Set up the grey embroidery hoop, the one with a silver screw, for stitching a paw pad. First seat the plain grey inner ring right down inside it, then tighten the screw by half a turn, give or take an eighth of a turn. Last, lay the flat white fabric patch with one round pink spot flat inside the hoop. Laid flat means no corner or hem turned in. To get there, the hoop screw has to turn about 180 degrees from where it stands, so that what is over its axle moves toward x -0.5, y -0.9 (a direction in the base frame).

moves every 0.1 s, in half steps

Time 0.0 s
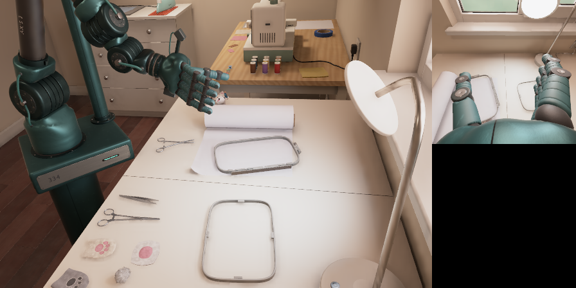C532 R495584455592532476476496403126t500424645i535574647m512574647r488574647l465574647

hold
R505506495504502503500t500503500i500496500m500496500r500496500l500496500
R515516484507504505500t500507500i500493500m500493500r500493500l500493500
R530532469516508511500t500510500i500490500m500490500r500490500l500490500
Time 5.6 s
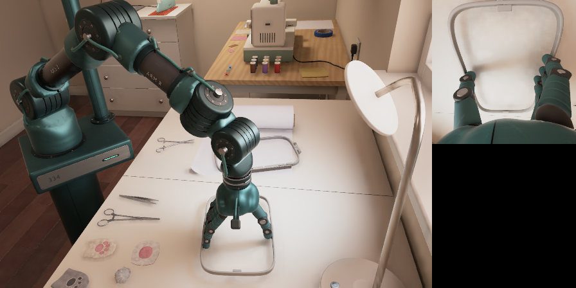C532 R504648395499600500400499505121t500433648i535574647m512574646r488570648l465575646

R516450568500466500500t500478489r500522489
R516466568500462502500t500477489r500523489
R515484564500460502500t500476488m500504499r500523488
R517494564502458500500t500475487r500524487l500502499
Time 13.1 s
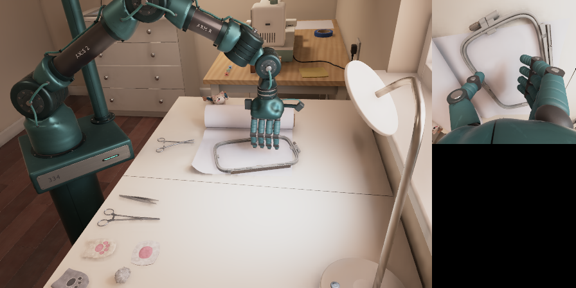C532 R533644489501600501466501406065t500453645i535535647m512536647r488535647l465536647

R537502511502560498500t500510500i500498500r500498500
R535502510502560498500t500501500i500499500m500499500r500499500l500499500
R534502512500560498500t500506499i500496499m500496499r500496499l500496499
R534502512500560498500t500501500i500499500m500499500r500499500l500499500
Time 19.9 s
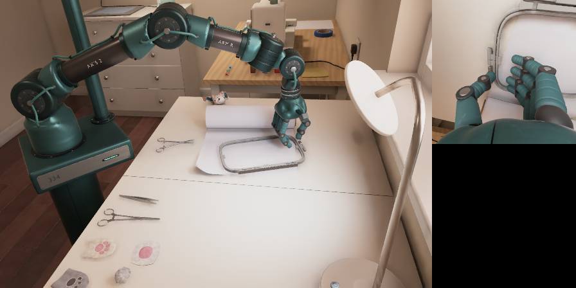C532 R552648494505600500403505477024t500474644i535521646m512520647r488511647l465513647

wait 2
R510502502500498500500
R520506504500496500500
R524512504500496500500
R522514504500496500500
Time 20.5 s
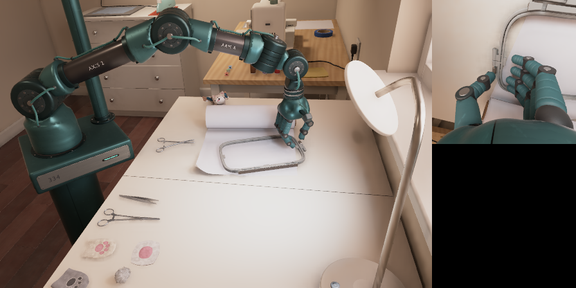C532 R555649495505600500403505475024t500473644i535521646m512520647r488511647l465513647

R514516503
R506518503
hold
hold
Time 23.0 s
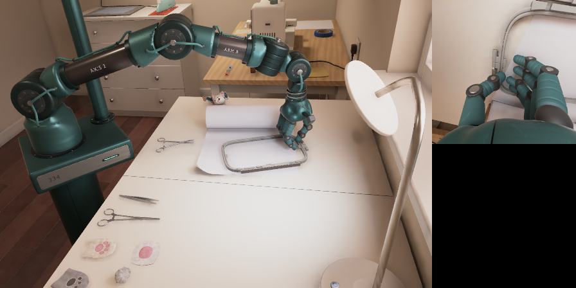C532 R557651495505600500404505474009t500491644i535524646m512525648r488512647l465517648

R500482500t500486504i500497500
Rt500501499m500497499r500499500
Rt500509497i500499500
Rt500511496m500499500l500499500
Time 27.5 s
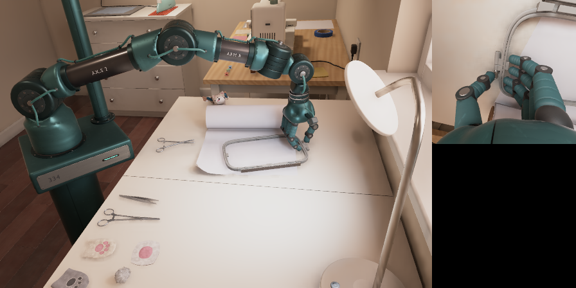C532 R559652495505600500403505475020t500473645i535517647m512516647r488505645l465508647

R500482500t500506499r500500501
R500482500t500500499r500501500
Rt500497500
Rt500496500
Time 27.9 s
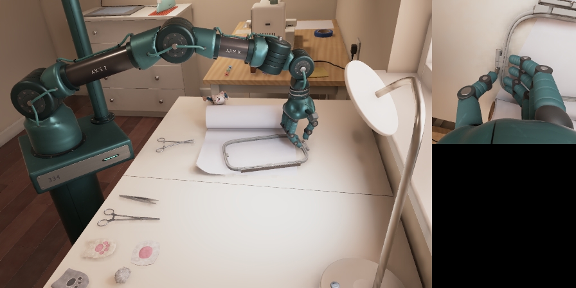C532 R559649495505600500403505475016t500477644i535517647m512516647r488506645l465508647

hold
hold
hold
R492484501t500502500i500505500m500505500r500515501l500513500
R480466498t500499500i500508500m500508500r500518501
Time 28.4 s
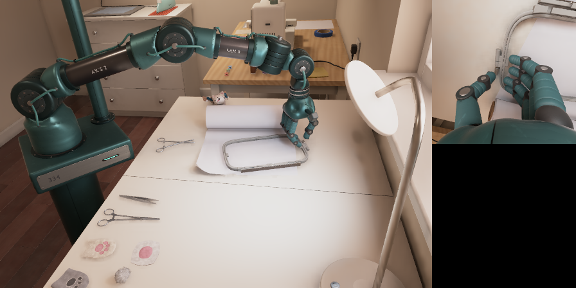C532 R559648495505600500403505475021t500474644i535517647m512517647r488508646l465510647

R463446491498496498500t500495500i500511500m500511500r500518501l500514500
R447440478496490497500t500494500i500509500m500509500r500513501l500513500
R433446455493482495500r500508500
R423464433489472492500
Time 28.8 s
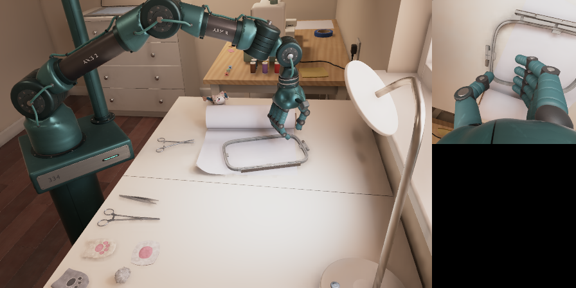C532 R549638491508600498405507469039t500470644i535528647m512528647r488527647l465527647

R421478421486468489500
R421480419486466489500
R421482419484466489500
R421482419486466489500
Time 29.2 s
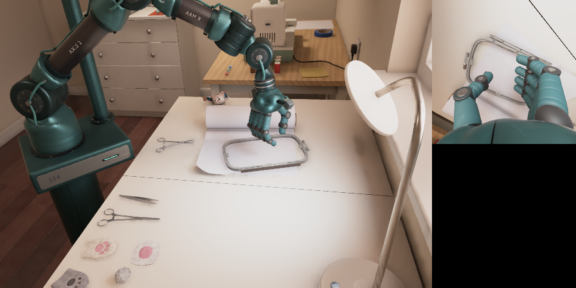C532 R533633475517598491416510447042t500469644i535529647m512529647r488529646l465529647

R421484419486468489500
R422484417486468489500
R419486418485468491500
R419488418489468494500
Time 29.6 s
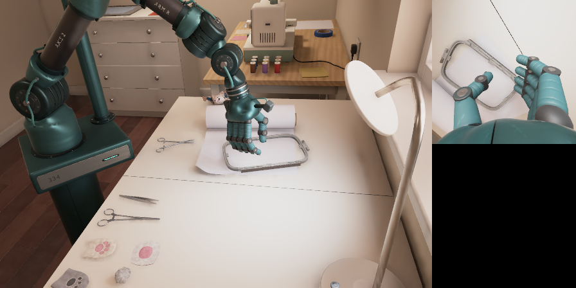C532 R518630458527595487431510428042t500469644i535529647m512529647r488529646l465529647

R421492419491470496500
R421496419492472499500
R419498418493474503500
R417500418495476505500
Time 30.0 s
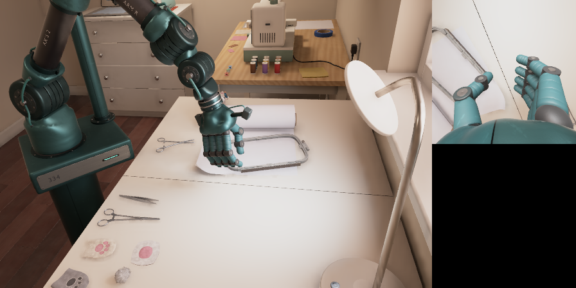C532 R502629441531594487447506415042t500469644i535529647m512529647r488529646l465529647

R421504421497476508500
R421508419498478512500
R419512418499480514500
R419514422501482516500
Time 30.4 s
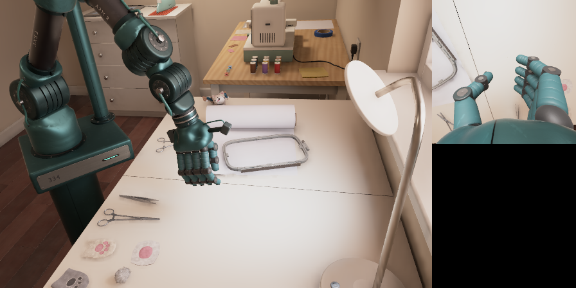C532 R485630425526596490461501408042t500469644i535529647m512529647r488529646l465529647

R419516422501482518500
R421516421501482518500
R421516421503482519500
R421516421503482519500
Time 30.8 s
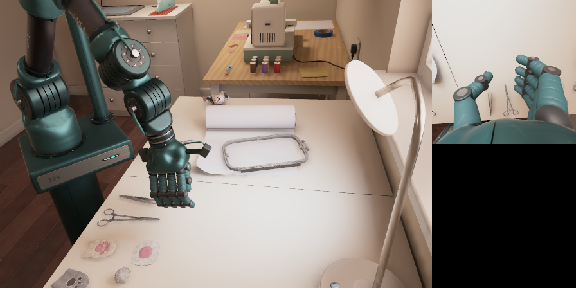C532 R469634410516599494473499404042t500469644i535529647m512529647r488529646l465529647

R421516421501482518500
R421518423501484518500
R427524430501484518500
R438532440499486516500
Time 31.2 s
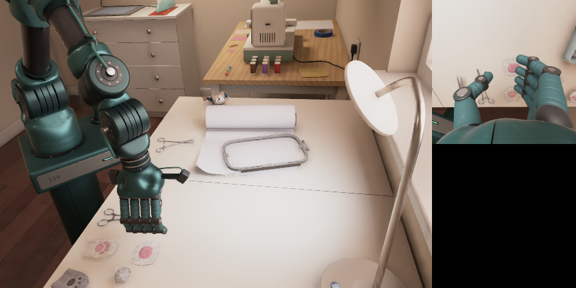C532 R453637395504600497485497401042t500469644i535529647m512529647r488529646l465529647

R462538461
R483536483499498504500
R496524497
hold
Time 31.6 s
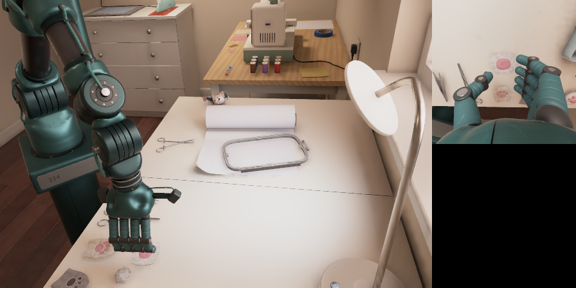C532 R448644389500600497489497401042t500469644i535529647m512529647r488529646l465529647

hold
R500500500
hold
R500510500
R500524500
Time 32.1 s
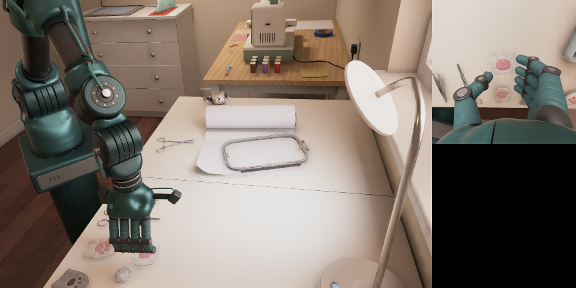C532 R448645389500600496489496401042t500469644i535529647m512529647r488529646l465529647

R502536500
R502536498
R500532498
R500526500
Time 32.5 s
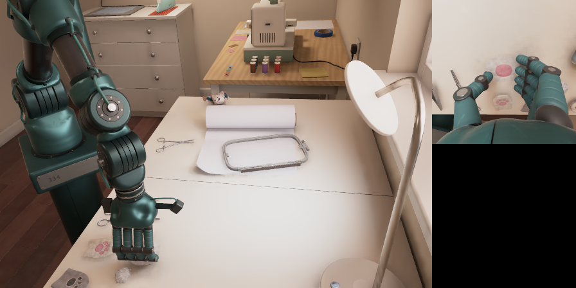C532 R448652389500600496489496401042t500469644i535529647m512529647r488529646l465529647

R500518500
hold
hold
Rt500501500i500498500m500498500r500499500l500498500
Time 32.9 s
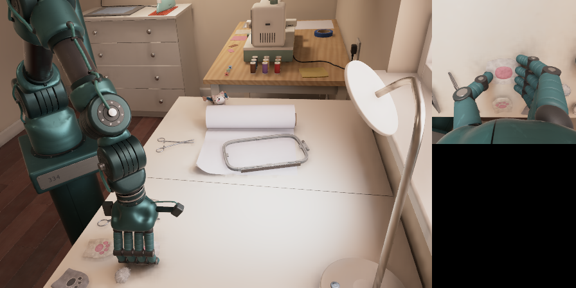C532 R448653389500600497489497401042t500469644i535529647m512529647r488529646l465529647

Rt500504500i500495500m500495500r500495500l500495500
hold
Ri500495500m500495500r500495500l500495500
Rt500504501i500495500m500495500r500495500l500495500
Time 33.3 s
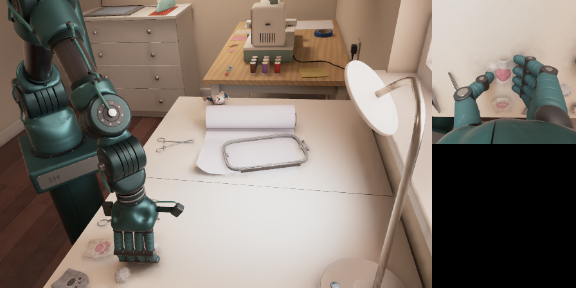C532 R448653389500600497489497401035t500471644i535524647m512524647r488525646l465524647

Ri500495500m500495500r500496500l500495500
Rt500504501i500495500m500495500r500496500l500495500
Rt500504500i500495500m500495500r500496500l500495500
Rt500504500i500495500m500495500r500496500l500495500
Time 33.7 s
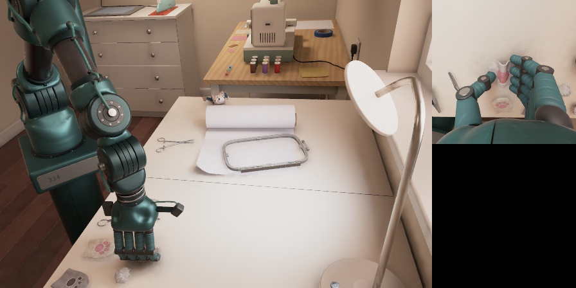C532 R448653389500600497489497401025t500475644i535518647m512518647r488519646l465518647

Rt500504500i500495500m500495500r500496500l500495500
Ri500495500m500495500r500496500l500495500
Rt500504501i500495500m500495500r500496500l500495500
Ri500495500m500495500r500496500l500495500
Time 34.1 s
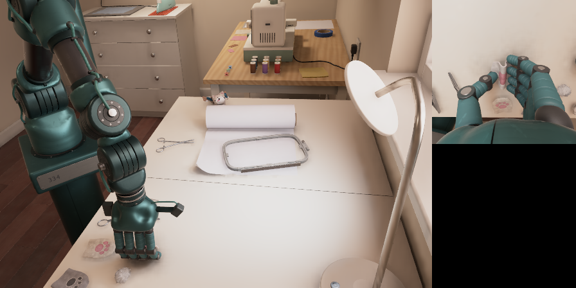C532 R448653389500600497489497401017t500479644i535512647m512512647r488515646l465512647

Rt500503501i500495500m500495500r500496500l500495500
Rt500504501i500495500m500495500r500495500l500495500
Rt500504500i500495500m500495500r500495500l500495500
Rt500504500i500495500m500495500r500495500l500495500
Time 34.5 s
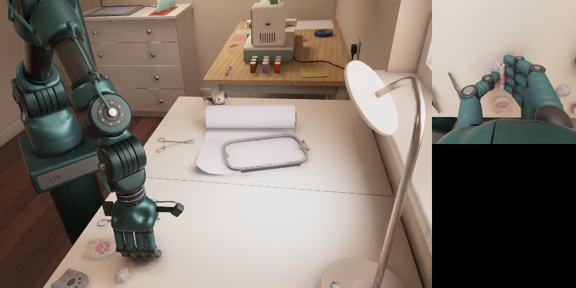C532 R448653389500600497489497401007t500483644i535507647m512506647r488509646l465506647

Rt500504501i500495500m500495500r500495500l500495500
Ri500494500m500495500r500495500l500494500
Rt500503501m500496500r500495500
Rt500504501r500495500
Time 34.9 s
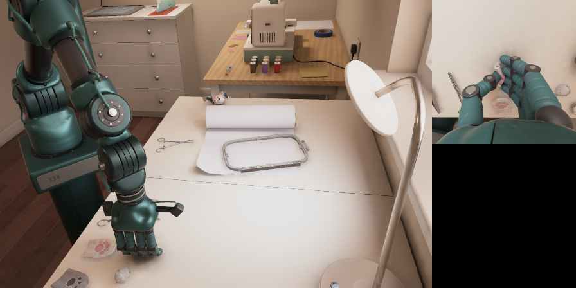C532 R448653389500600496489496401000t500486644i535501647m512502647r488504647l465501647

Rt500501500m500499500r500499500
Rt500505499i500498499m500496499r500498499l500498499
Rt500509496i500496498m500494498r500496498l500497498
Rt500511495i500496498m500493497r500495498l500496498
hold
Rt500510496
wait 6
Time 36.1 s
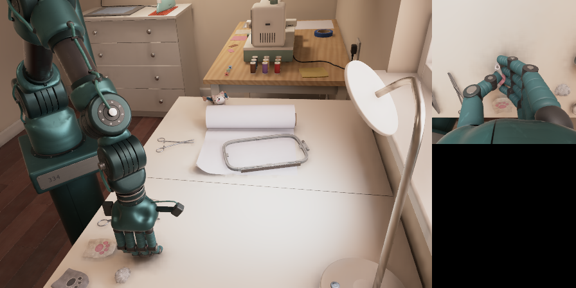C532 R448653389500600496489496401000t500488644i535496645m512502647r488504647l465496645

R500498502
R500486502
R500470500
R500458500
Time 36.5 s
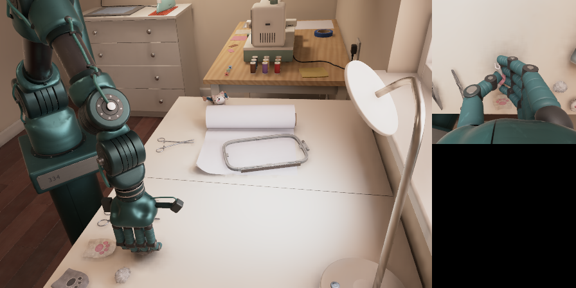C532 R448649389500600496489496401000t500488644i535496645m512502647r488504647l465496645

R500456500
R500464500
R500478500
hold
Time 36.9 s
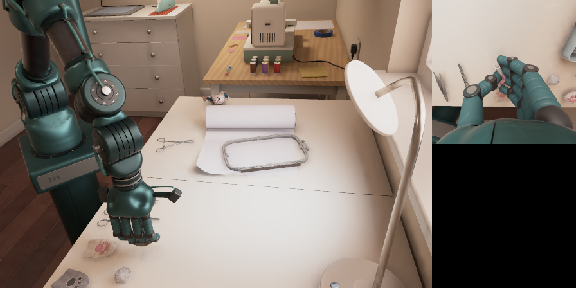C532 R448643389500600496489496401000t500488644i535496645m512502647r488504647l465496645

hold
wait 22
R502482502500498500500
R506466509498496498500
R526462533495492493500
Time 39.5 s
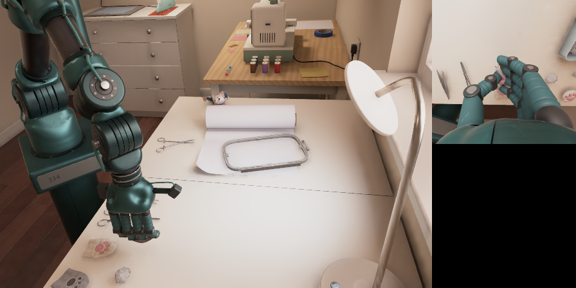C532 R449640390500600496490496401000t500488644i535496645m512502647r488504647l465496645

R548470562492486488500
R567478581488482486500
R571486588487480483500
R573492593487478481500
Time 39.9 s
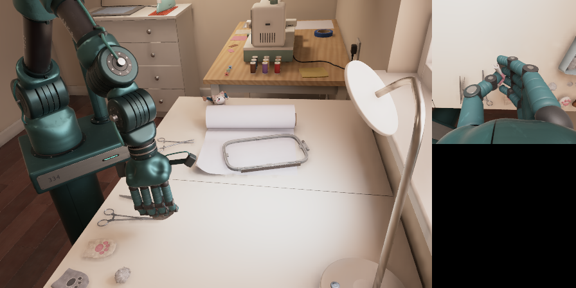C532 R460635404510599489500489401000t500488644i535496645m512503648r488504647l465496645

R571492592487478481500
R573494593489478484500
R573494591490480486500
R575496591492478488500
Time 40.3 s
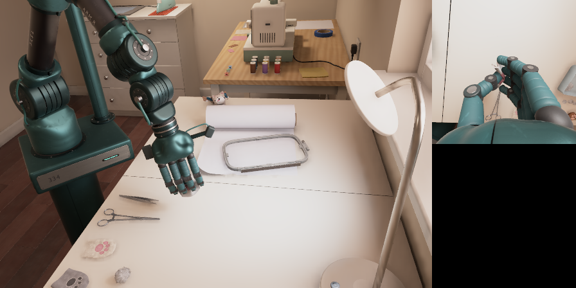C532 R475634422523596483513480403000t500488644i535496645m512503648r488504647l465496645

R573498591494478491500
R573500591495478495500
R573502589496480499500
R575506589499480504500
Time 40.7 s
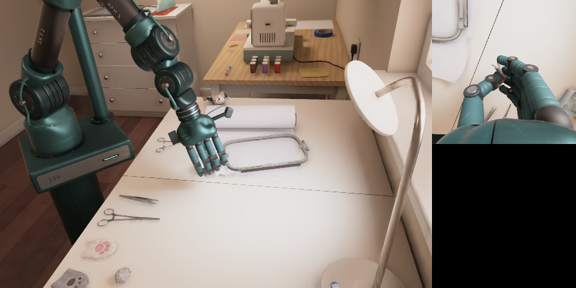C532 R490633441529594483527475407000t500488644i535496645m512503648r488504647l465496645

R577508589501478508500
R575512589504478513500
R575512589503478515500
R575514589505478517500
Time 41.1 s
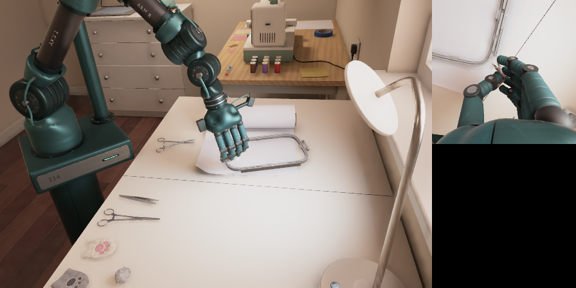C532 R506636459524597489542479412000t500488644i535496645m512503648r488504647l465496645

R577514589504478521500
R576516587506480521500
R577518589506480521500
R570522582505480519500
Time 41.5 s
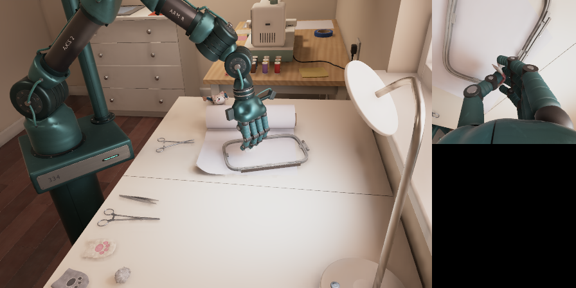C532 R521639476510599495557490418000t500488644i535496645m512503648r488504647l465496645

R564528573505482517500
R540534546504490511500
R517536519
R503524505500498500500
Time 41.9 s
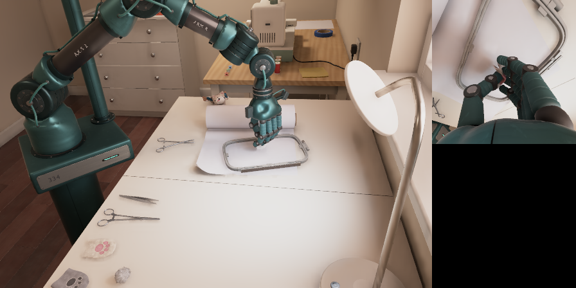C532 R529645487502600497564497423000t500488644i535496645m512503648r488504647l465496645

R500510500
hold
hold
hold
hold
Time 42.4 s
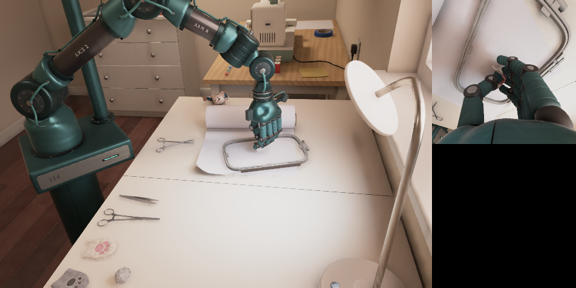C532 R529646487502600497564496424000t500488644i535496645m512503648r488504647l465496645

hold
hold
hold
hold
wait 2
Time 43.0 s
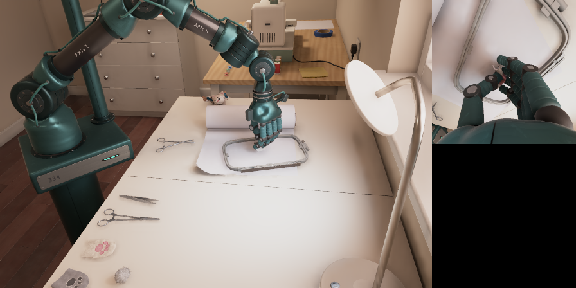C532 R529646487502600497564496424000t500488644i535496645m512503648r488504647l465496645

hold
hold
hold
hold
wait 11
